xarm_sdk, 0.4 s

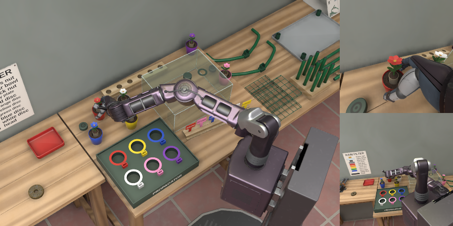R 721 -101 49, 54 18 -82, 33 -95 0, 63, tips 12 2 105, 20 77 106, 5 77 105, -8 34 56, -18 33 50. Base. Camera -3 774 1511, 25 -55 -80, -89 -46 3
arm.set_servo_cartesian([721.2, -101.2, 49.4, 179.8, -35.1, 19.1])
arm.set_gripper_position(664)
arm.move_thumb(12.4, 1.7, 104.6)
arm.move_index(20.0, 77.2, 105.6)
arm.move_middle(5.4, 77.3, 105.0)
arm.move_ring(-8.3, 33.7, 55.6)
arm.move_little(-18.1, 32.7, 50.3)
base.move(0.0, 0.0, 0.0)

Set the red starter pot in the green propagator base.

arm.set_servo_cartesian([721.1, -101.3, 49.4, 179.8, -35.1, 19.1])
arm.set_gripper_position(520)
arm.move_thumb(12.5, 8.5, 104.6)
arm.move_index(20.0, 70.1, 105.6)
arm.move_middle(5.3, 68.4, 105.0)
arm.move_ring(-8.3, 33.8, 56.1)
arm.move_little(-17.9, 32.7, 50.8)
base.move(-0.2, -0.1, 0.0)
